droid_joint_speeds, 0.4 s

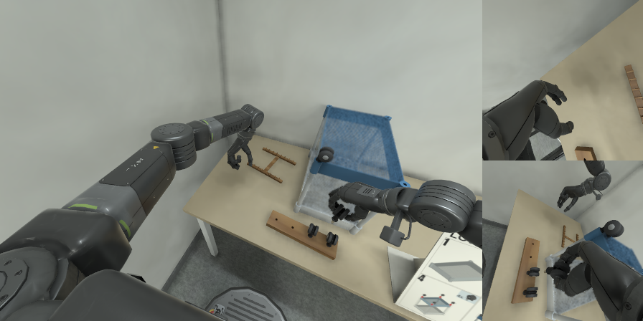R joints 81 63 -92 123 70 -46 8, 408 -171 246, 9 -4 -100, 57 82 2, 25, tips 15 27 124, 23 67 125, 6 68 125, -10 42 56, -22 42 51. L joints 79 15 -88 41 79 -100 119, 563 187 170, -20 -42 -89, 17 -90 39, 44, tips 15 -17 125, 24 -76 126, 6 -76 125, -10 -40 66, -21 -39 59. Torso joints 345. Base. Head 19 45. Camera 75 25 719, 66 23 -71, 33 -94 -1

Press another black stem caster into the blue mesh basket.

[0.47, 0.21, 0.17, 0.04, 0.04, -0.65, 0.88, 0.89, 0.000, 0.000, 0.000, 0.000, 0.000, 0.000, 0.000, 0.000, 0.000, 0.000, 0.000, 0.000, 0.000, 0.000, 0.000, 0.01, 0.01, 0.00, 0.01, 0.00, -0.01, 0.01, 0.54, 0.000, 0.000, 0.000, 0.000, 0.000, 0.000, 0.000, 0.000, 0.000, 0.000, 0.000, 0.000, 0.000, 0.000, 0.000, -0.004, 0.000, 0.000, 0.000, 0.00, 0.00]
